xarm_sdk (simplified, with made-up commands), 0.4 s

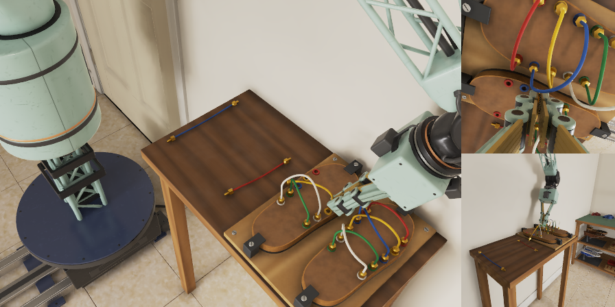R 284 -804 83, -11 41 -91, -97 -25 0, 2. Base. Camera -177 -1022 760, 42 50 -75, 76 -65 0
arm.set_servo_cartesian([284.2, -804.4, 83.2, -179.9, 24.9, -75.2])
arm.set_gripper_position(11)
base.move(0.0, 0.0, 0.0)

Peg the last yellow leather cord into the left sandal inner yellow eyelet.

arm.set_servo_cartesian([282.8, -804.0, 73.0, -179.9, 24.9, -75.2])
arm.set_gripper_position(2)
base.move(0.1, 0.0, 0.0)
